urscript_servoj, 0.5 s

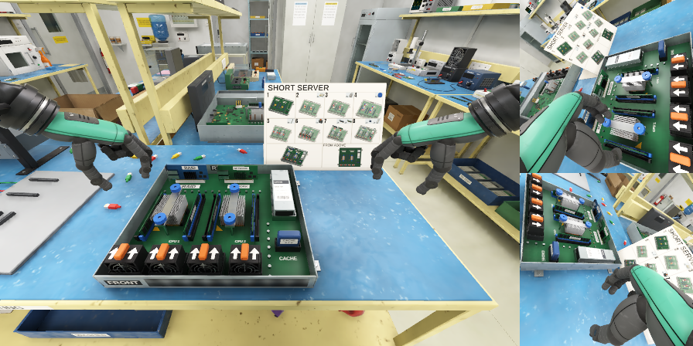R joints 131 83 -106 116 111 -68 -17, 446 -266 194, -1 0 -100, 65 76 -1, 58, tips 15 10 125, 24 83 125, 7 83 126, -10 40 66, -21 39 60. L joints 97 82 -70 115 108 -71 -16, 453 264 193, 0 0 -100, -64 77 0, 49, tips 15 -15 124, 24 -79 125, 6 -79 125, -10 -40 66, -21 -39 60. Torso joints 220. Base. Camera 159 0 432, 79 0 -61, 0 -100 0
servoj([2.2884, 1.4563, -1.8496, 2.0323, 1.9414, -1.1814, -0.2950]) # right
rq_move(101) # right
set_thumb([0.015, 0.010, 0.125]) # right
set_index([0.024, 0.083, 0.125]) # right
set_middle([0.007, 0.083, 0.126]) # right
set_ring([-0.010, 0.040, 0.066]) # right
set_little([-0.021, 0.039, 0.060]) # right
servoj([1.6889, 1.4329, -1.2262, 2.0147, 1.8782, -1.2306, -0.2827]) # left
rq_move(124) # left
set_thumb([0.015, -0.015, 0.124]) # left
set_index([0.024, -0.079, 0.125]) # left
set_middle([0.006, -0.079, 0.125]) # left
set_ring([-0.010, -0.040, 0.066]) # left
set_little([-0.021, -0.039, 0.060]) # left
set_torso([0.220])
set_base([0.000, 0.000, 0.0000])

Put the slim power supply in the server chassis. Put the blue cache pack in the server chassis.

halt
